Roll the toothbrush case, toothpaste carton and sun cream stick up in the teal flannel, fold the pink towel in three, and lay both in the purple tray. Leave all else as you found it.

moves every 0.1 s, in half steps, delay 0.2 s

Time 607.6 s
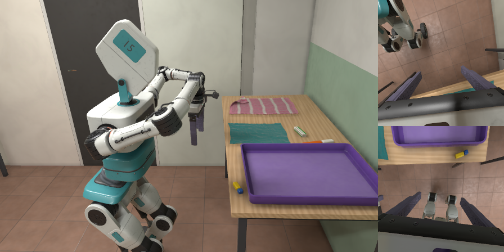C525 R504650540500600500475500403128e477597471 L509672626500600500525500597128e457611680

hold
L502500499
L508502498498500497500
L519506493496502493500
L532510488493504488500
L547514485490504483500
L561514481487504478500
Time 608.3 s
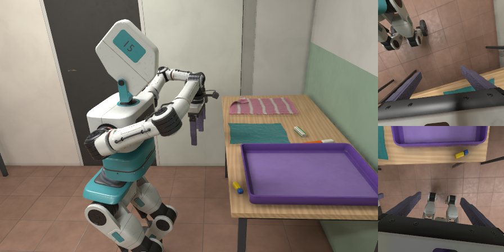C525 R504650540500600500475500403128e477597471 L513673625505600497527502596128e457612680

L571514475487506473500
L581512472486510469500
L590506468485512462500e504522502
L597500464485514458500e505524501
L600494461486518455500e506526503
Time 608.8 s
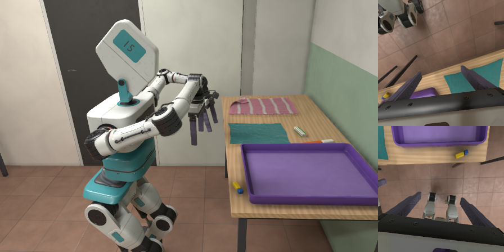C525 R504650540500600500475500403128e477597471 L533677618530594483535506593128e458617681

L597488455488522451500e509522499
L594476450488524447500e510522501
L585470444488528444500
L574460436492532442500
L557458430494534441500
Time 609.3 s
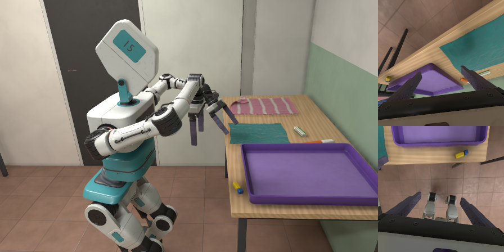C525 R504650540500600500475500403128e477597471 L559672605562568462556496583128e461624681

L540450426497536439500
L522448430502540436500
L503446438511542431500
L486450455522542427500
L470456476534542423500
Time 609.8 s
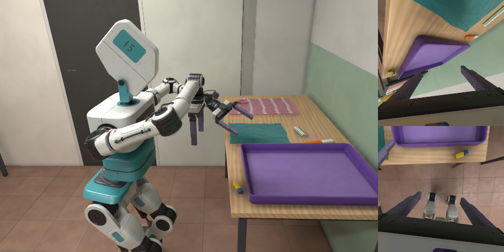C525 R504650540500600500475500403128e477597471 L568659586572528436569457558128e465630680

L460470498545538418500e479474508
Re502502499 L451486515552534419500e465480511
L448498530555530424500e456482512
L439510542564532419500e447480512
L436526549563530429500e448480510
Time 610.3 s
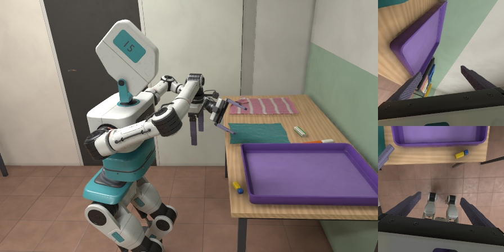C525 R504650540500600500475500403128e478597471 L558652586560510421531405512128e459625681

L448528542552524447500
L458528536543520459500
L463528531535518468500
L469522527527514475500
L478518522519510482500
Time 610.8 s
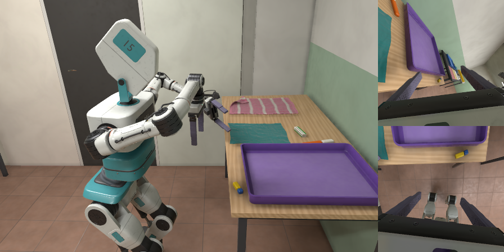C525 R504650540500600500475500403128e478597471 L544659597549521415477409464128e447619683

L486510512513506490500
L496504505
hold
hold
L500500500
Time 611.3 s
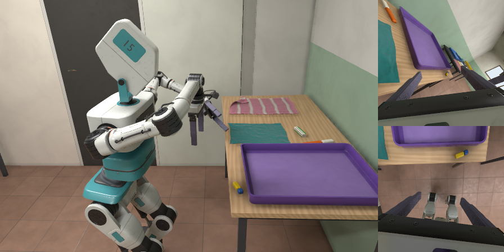C525 R504650540500600500475500403128e478597471 L541661600547525415467416457128e444618683

hold
L497498495499504498500
L492494482501510495500
L482486462503522489500e521520500
L470480441503536482500e532530500
L458478427507548475500e549534497
L442482420512560472500e564532491
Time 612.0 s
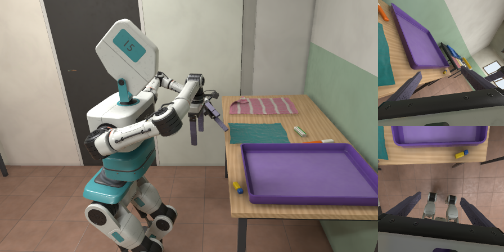C525 R504650540500600500475500403128e478597471 L538659594537524410457419461128e448622683

L432490426519568468500
L430504439527574463500
L436516458537574460500e595516468
Re500496500 L455526482548572458500e596498458
L482530508557566458500e597484453
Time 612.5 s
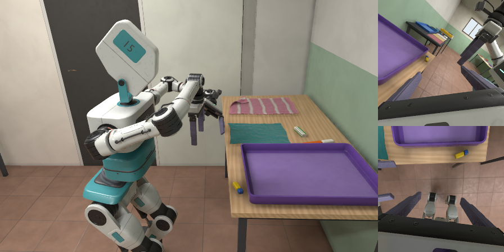C525 R504650540500600500475500403128e478597471 L521657575487537408418444489128e469629678

L510522529563556457500e588472444
L534508543565546457500e579456440
L550488550564534458500
L557470550560522460500
L557458546553514464500
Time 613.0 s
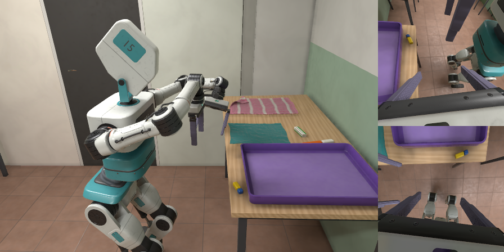C525 R504650540500600500475500403128e477597471 L522662581474586457404479517128e492620662

L550452538543508470500
L538458529531504477500
L522472517519502484500
L509486508509500492500
hold
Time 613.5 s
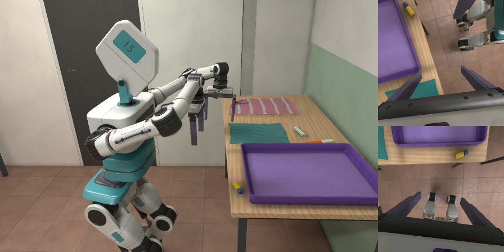C525 R504650540500600500475500403128e477597471 L535650591498600497403499522128e499609652

hold
hold
hold
R517512485501494497466
R539524471500488493500
R557538455499480491500
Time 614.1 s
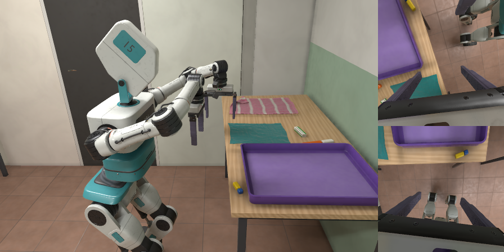C525 R504650540500600500475500403128e477598470 L535649592500600500402500522128e499609652

R569548444500476488500
R576550440501474486500
R578550439500474484500
R576550440498474485500e494530462
R577550441499474487500e492526466
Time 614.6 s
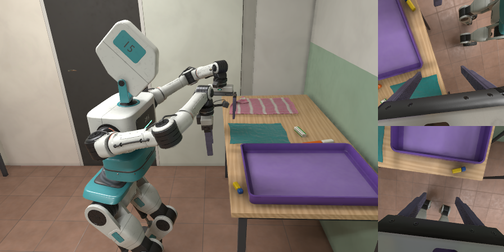C525 R522662526511599502496502400094e477608459 L535649592500600500402500522128e499609652

R577550441499474487500e494536469
R574548443501474486500e491538468
R559538454500478488500 L500500500
R541526467499486491500
R521512485499492494500
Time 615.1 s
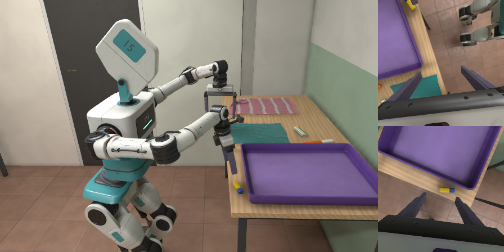C525 R541675511521598506519501402094e476615453 L536649592500600500402500522128e499608652

R506504494
hold
R500500500
R498502501
R494514501500502500500
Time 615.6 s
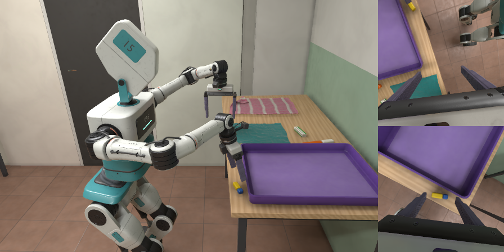C525 R547678506525597507526500404094e475618451 L535649592500600500402500522128e499608652

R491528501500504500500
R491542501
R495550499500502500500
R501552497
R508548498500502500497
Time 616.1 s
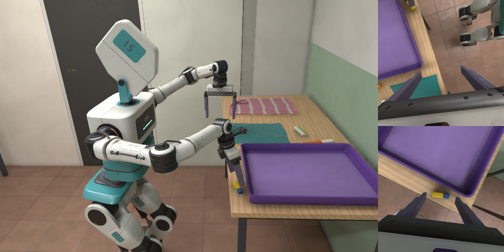C525 R545687506525597506524500403094e475622449 L535649592500600500402500522128e499608652

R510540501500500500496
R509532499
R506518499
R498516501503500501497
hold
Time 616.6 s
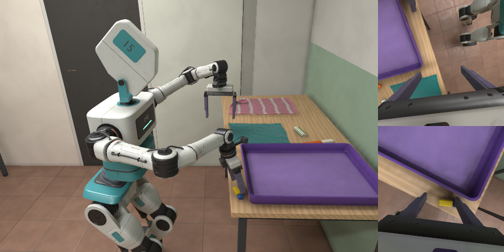C525 R547695506526596505524498403090e475625451 L535649592500600500402500522128e499608652

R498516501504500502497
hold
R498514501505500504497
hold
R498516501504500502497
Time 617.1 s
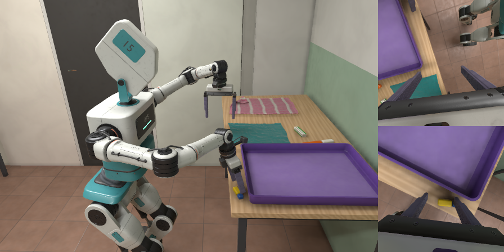C525 R547695506526596504524498403081e476625451 L535649592500600500402500522128e499608652

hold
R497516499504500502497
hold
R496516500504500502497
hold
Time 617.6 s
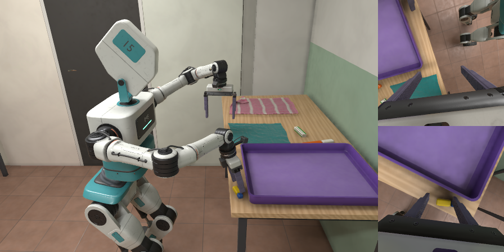C525 R547695506526596504524498403075e476625451 L535649592500600500402500522128e499608652

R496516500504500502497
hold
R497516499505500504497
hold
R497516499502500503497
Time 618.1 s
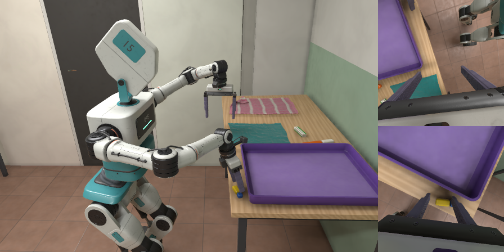C525 R547695506526596505524498403066e475626451 L535649592500600500402500522128e499608652

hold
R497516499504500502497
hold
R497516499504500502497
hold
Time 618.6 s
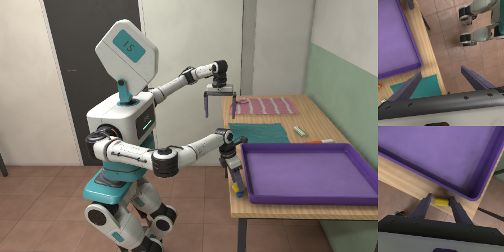C525 R547695506526596505524498403060e476626451 L535649592500600500402500522128e499608652

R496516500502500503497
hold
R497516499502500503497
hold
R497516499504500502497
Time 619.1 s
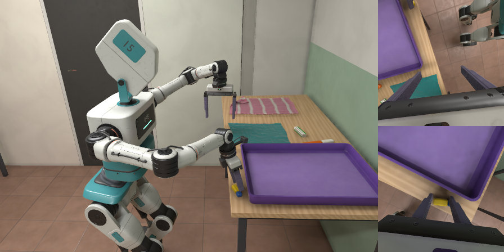C525 R547695506526596505524498403051e476626451 L535649592500600500402500522128e499608652

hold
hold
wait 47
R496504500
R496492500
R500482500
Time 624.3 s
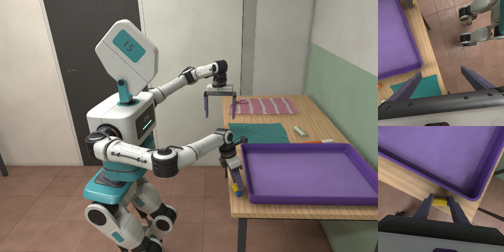C525 R547695506526596505524499403050e475625450 L535649592500600500402500522128e499608652

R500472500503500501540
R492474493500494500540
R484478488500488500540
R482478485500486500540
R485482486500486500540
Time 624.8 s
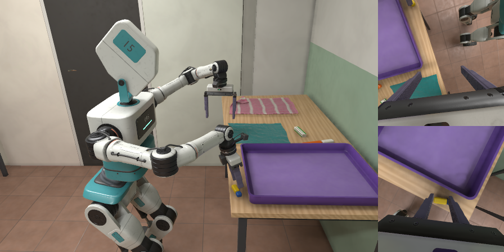C525 R545690505525597507527500404048e474623448 L535649592500600500402500522128e499608652

R491490492500492500528
hold
hold
hold
hold
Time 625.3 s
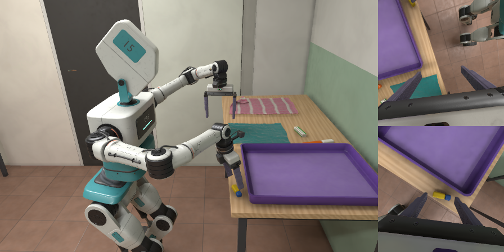C525 R543686503525596509534500406098e472622445 L535649592500600500402500522128e499608652

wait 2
R499506498500504500500
R499512498500510500500
R501516497500514500500
R501518497500514500500
R501524497500512500500
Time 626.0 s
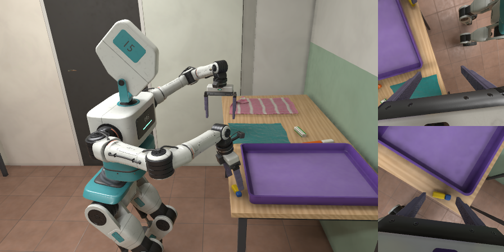C525 R543688502525597508529500404098e472623445 L535649592500600500402500522128e499608652

R503530498500508500500
R504532500500504500500
R504530500
R502518499
R502506499
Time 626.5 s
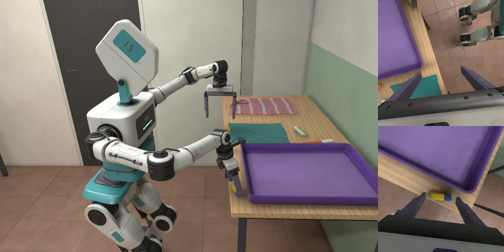C525 R543695502525597505521500402098e473626446 L535649592500600500402500522128e499608652

hold
R500500500500500500497
R500500500500500500496
hold
R500500500500500500497
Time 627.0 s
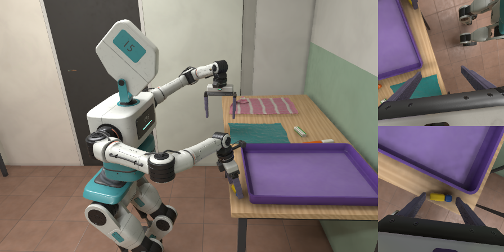C525 R544697502525597506521500402094e473627446 L535649592500600500402500522128e499608652

hold
R500500500500500500497
hold
R500500500500500500497
hold
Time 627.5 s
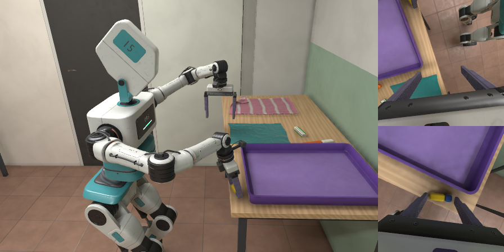C525 R544697502525597506521500402088e473627446 L535649592500600500402500522128e499608652

R500500500500500500497
hold
R500500500500500500497
hold
R500500500500500500497
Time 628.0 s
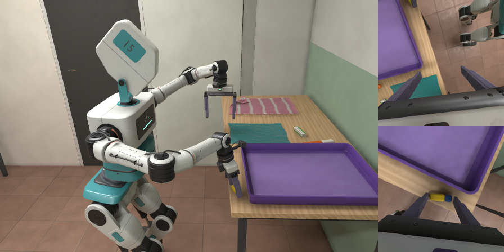C525 R544697502525597506521500402079e473627446 L535649592500600500402500522128e499608652

hold
R500500500500500500497
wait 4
R497478499
R493454500
R487428501
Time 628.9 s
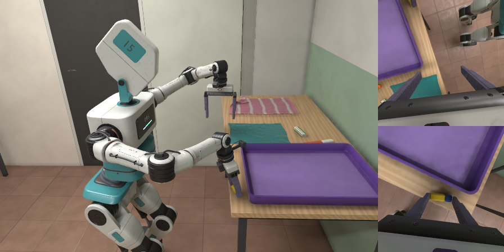C525 R543697502525597505522500402075e472626446 L535649592500600500402500522128e499608652

R474418499500502500500
R449432488500508500500
R422458478501512502500
R409480474501514502500
R405492472499516503500e448482449
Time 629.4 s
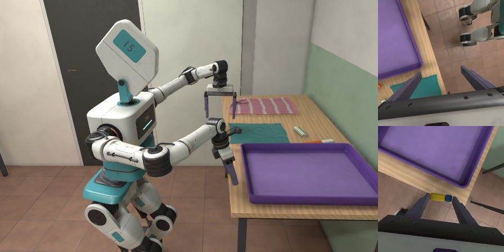C525 R535679500526596505518500402075e466617439 L535649592500600500402500522128e499608652

R402494471499516503500e448486454
R402496471499516503500
R402498471501516502500
R408498473501516502500
R425496479499512503500
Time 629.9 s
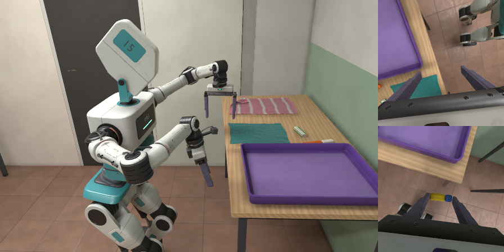C525 R508676493526596501503500400075e451615426 L535649592500600500403500522128e499608652

R448498486499508503500
R473500493
hold
hold
hold
